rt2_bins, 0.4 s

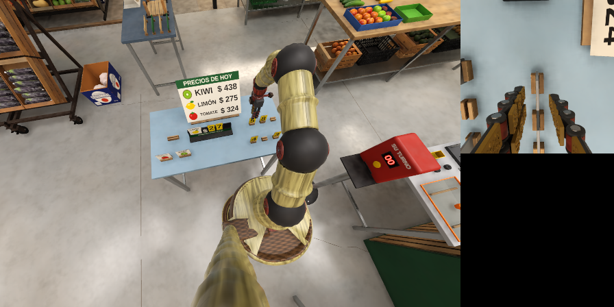R 655 -83 128, 0 0 -100, 100 8 0, 32. Camera 37 181 1012, 37 -6 -93, -16 -99 0

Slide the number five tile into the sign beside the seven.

0 127 127 119 128 128 126 193
